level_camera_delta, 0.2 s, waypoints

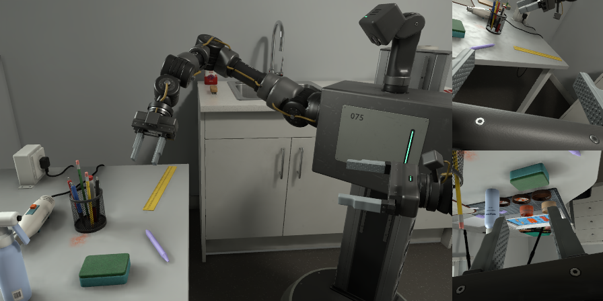R -203 337 787, -19 68 -71, 98 14 -13, 44. L 252 302 601, -90 7 43, 41 -21 89, 110. Camera 528, 1 37 93, 100 -2 0

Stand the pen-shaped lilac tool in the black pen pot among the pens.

R499529484504482496500 L500500500500500500500
